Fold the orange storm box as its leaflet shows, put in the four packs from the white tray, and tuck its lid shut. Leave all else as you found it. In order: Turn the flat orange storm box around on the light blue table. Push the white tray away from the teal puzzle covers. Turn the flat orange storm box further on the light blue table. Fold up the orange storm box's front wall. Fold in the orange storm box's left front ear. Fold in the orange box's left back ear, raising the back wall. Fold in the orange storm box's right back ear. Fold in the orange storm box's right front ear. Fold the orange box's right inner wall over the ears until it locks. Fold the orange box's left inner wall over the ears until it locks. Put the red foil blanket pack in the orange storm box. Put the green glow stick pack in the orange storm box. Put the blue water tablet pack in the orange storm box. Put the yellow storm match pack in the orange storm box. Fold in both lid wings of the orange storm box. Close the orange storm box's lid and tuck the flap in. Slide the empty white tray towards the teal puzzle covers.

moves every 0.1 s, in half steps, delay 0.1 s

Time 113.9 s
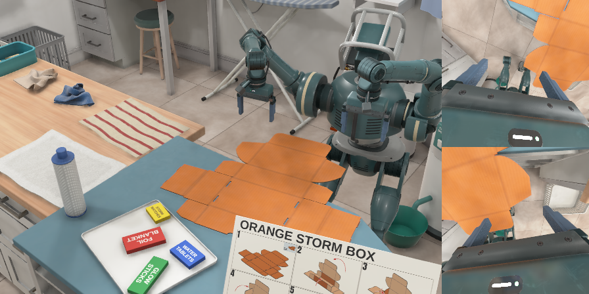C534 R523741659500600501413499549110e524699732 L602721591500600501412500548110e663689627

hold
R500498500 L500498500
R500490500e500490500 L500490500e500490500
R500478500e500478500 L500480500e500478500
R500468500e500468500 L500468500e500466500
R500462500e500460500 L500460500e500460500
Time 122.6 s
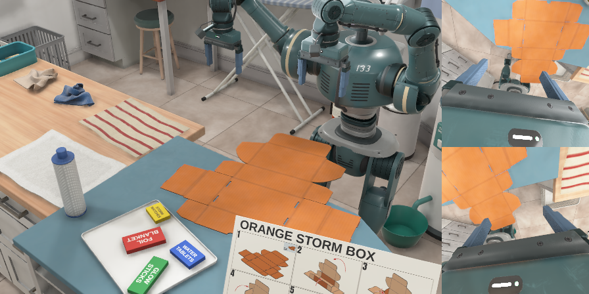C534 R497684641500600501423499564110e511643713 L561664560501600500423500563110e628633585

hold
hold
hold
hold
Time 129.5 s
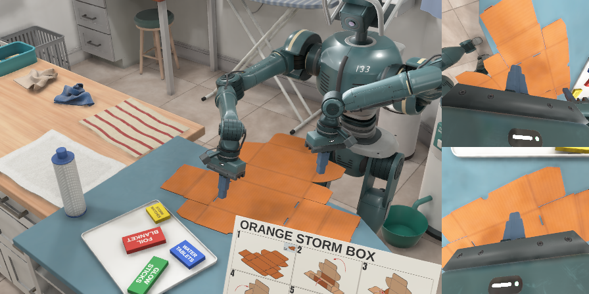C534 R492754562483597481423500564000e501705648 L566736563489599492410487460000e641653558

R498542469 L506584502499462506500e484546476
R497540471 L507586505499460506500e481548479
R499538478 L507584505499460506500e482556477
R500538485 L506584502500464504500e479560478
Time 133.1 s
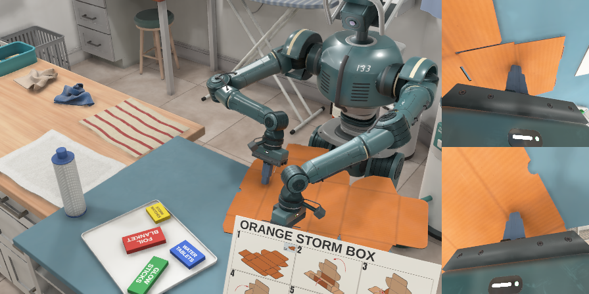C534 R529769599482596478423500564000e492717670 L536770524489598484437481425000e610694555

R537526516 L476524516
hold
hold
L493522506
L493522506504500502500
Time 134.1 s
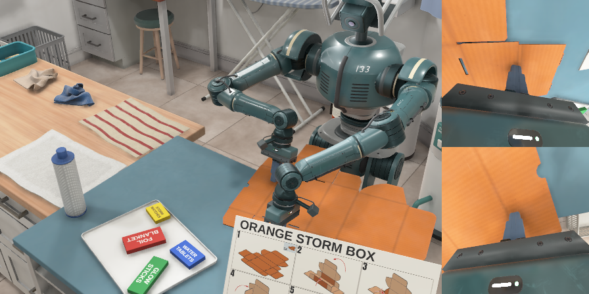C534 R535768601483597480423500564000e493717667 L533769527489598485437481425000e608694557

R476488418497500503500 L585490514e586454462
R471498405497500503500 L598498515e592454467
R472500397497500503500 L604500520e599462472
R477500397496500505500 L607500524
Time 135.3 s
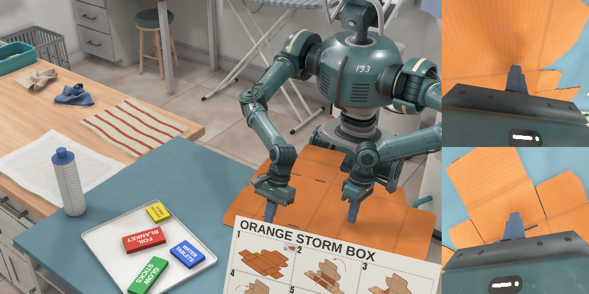C534 R525765542478594474423500564000e522711630 L590765544487598485437481425000e666683546

R499538487 L512540507
R497530497 L502530501
R492532509 L494524489
R483532525 L488522477
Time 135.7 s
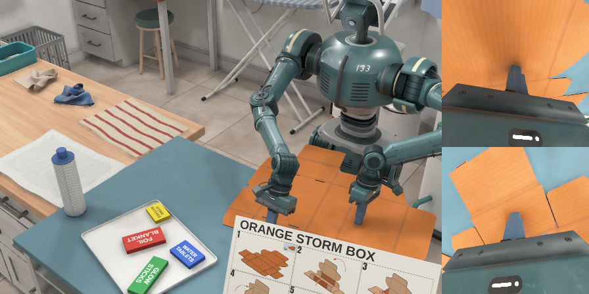C534 R525768538477593472423500563000e528712627 L594770547487598484437480425000e669686547

R473532547 L477522458
R466532566 L464522441
R464532580 L451524436
R467530588e428524572 L442524438
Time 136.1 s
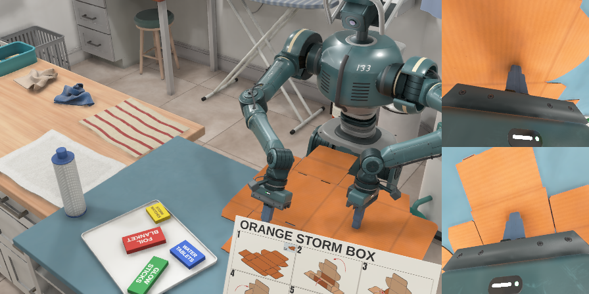C534 R522768546477592470423501563000e517713634 L590770541488598486437481425000e665686546

R475530594507502499500 L435524448
R483530597 L431524458
R495530600 L433524474
R505530600 L435524483
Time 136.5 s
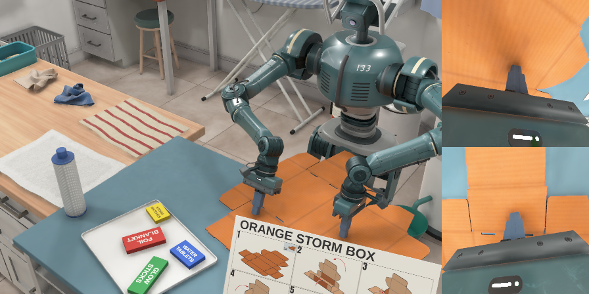C534 R517768562476592469423501564000e503716649 L578770533488598486437482425000e653687544

R515530602510500498500 L437524495
R527528601 L442524504e444506504
R537528598 L441522512
R544528595 L439524515
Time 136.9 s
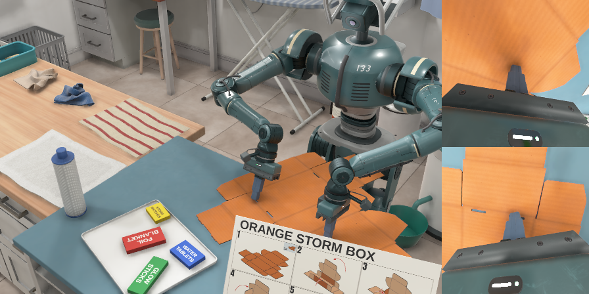C534 R518768581475592469423501564000e495716662 L567770532489598486437482425000e642688545

R550528591 L439524522
R555528584 L441524527
R557528574 L444524529
R549528558 L452524525
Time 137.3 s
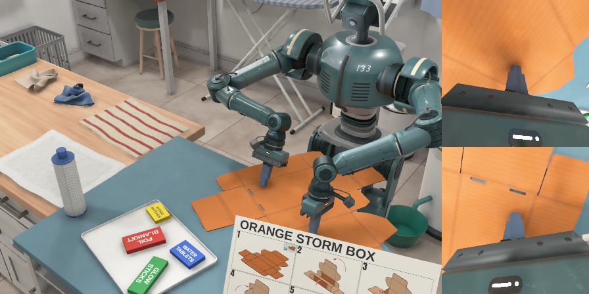C534 R526769597474591469423500564000e492717671 L557770535488598485437481425000e632688547

R540528539 L466524518
hold
hold
hold
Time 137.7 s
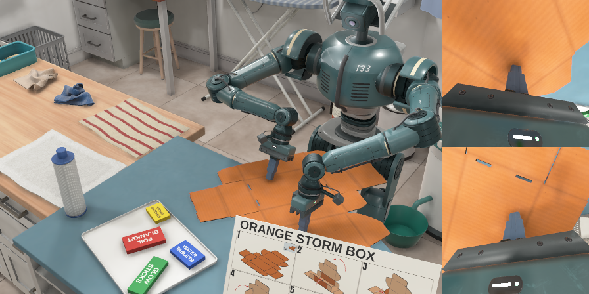C534 R531769604473592470424499565000e492718672 L551770538489598484437481425000e627689548

R508504506
R500482500508498492500
R469474480508498491500
R438482463511500489500
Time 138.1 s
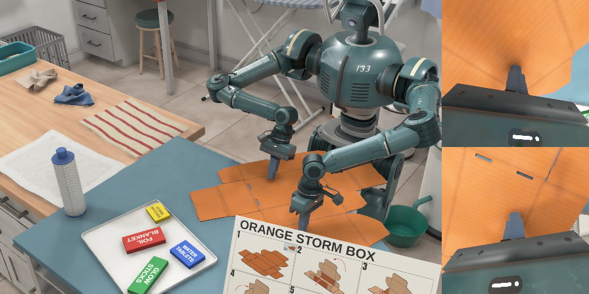C534 R532767604476593472423499564000e491717672 L551770538488598485437480425000e627689548

R416494451511500489500
R408500446511500489500
R402502443513500490500
R403502441513500490500
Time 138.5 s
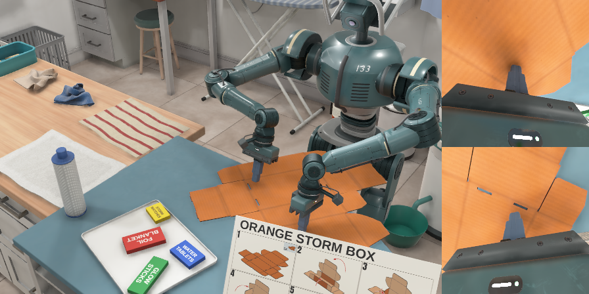C534 R517765595483596480423500564000e490713672 L551770538488598485437480425000e627689548

R403502441513500490500
R405502442511500489500
R406504445511500489500
R416508451510500491500
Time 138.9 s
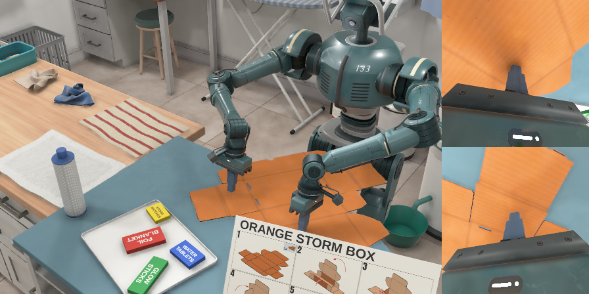C534 R497764583491599489423500564000e493710663 L551770538488598485437480425000e627689548

R439524465509500495500
R464540478
R484544491502500501500 L501516503
R494534498 L504514500
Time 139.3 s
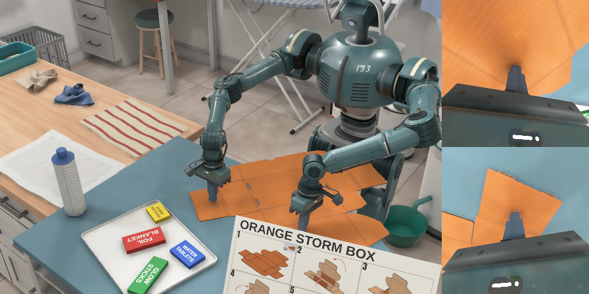C534 R484768576496600495423500564000e499710652 L551770538488598485437480425000e627689548

R504528510 L506512501
R511528524
R526528546
R542528566 L507514499
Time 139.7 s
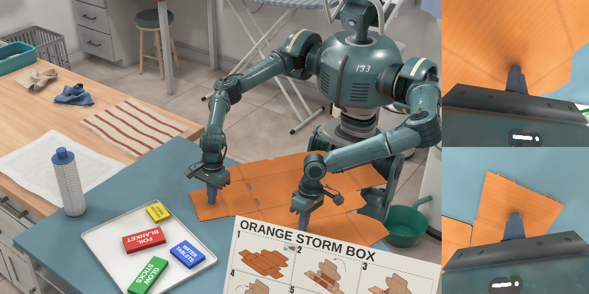C534 R483769576494600492423500564000e498711654 L551770538486598485437480425000e628689548

R557528576 L508514497
R565528578 L510514496
R569528577
R573526574 L509516495
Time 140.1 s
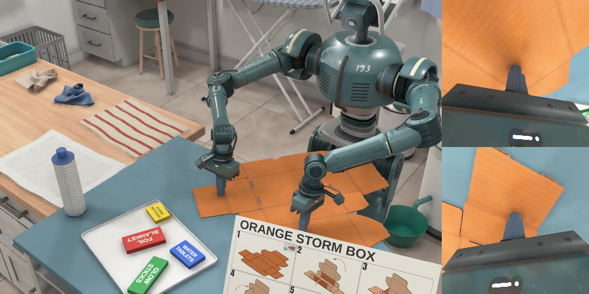C534 R492769588493599492423500564000e492712667 L551770538487598485437480425000e628689547

R577526570
R578526566e495522537 L508516497
R572526557
R554526542 L505514498
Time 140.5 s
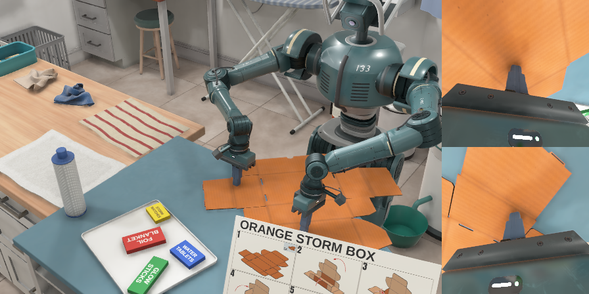C534 R506769600494600493423500564000e489713676 L552770538487598485437480425000e629689547

R534526527
L502514496
hold
hold
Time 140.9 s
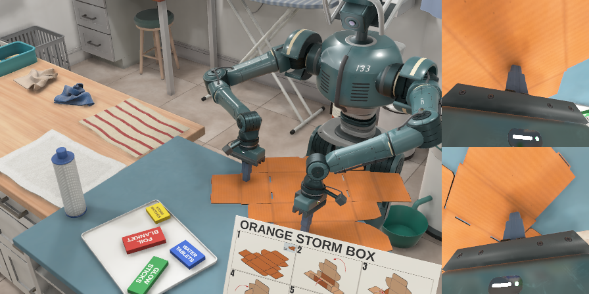C534 R512769605494600493423500564000e489714679 L553770538487598486437481425000e629689547

R505498509
R499474502503500497540
R475464472493500506540
R453474447488502512540
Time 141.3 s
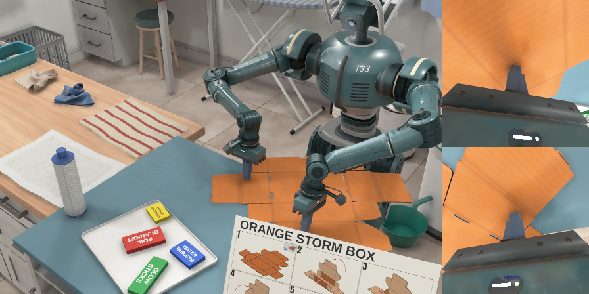C534 R512767605495600494423500564000e489713678 L553770538487598486437481425000e629689547

R435488427481504518540
R423494415478504521534
R418498411478504521500
R417498408475504522500
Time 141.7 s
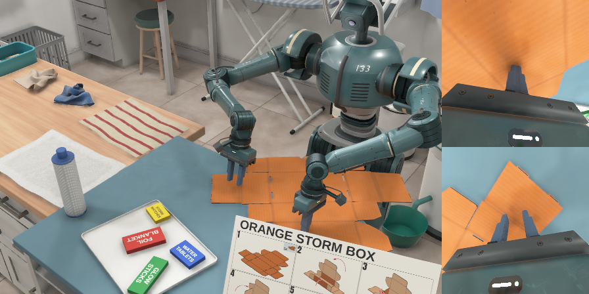C534 R500763592483597483425499566034e489711673 L553770538487598486437481425000e629689547

R417498408475504522500
R417498408475504522500
R417498408475506522500
R419498409475506522500
